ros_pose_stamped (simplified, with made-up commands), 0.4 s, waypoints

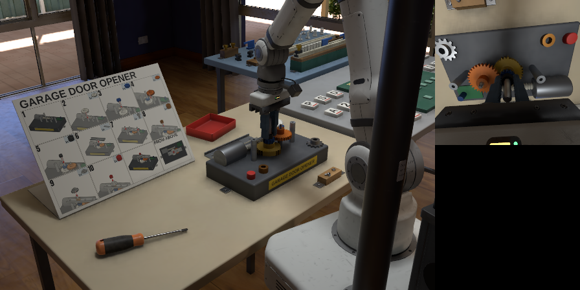R 474 -21 112, 1 0 -100, -25 97 0, 21. Base. Camera -491 636 645, 80 -41 -44, -47 -88 -3
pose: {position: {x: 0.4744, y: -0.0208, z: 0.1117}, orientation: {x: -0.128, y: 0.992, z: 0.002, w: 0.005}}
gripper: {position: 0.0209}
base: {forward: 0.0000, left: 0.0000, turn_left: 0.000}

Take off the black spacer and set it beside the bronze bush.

pose: {position: {x: 0.4701, y: -0.0198, z: 0.1807}, orientation: {x: -0.127, y: 0.992, z: 0.002, w: 0.005}}
gripper: {position: 0.0131}
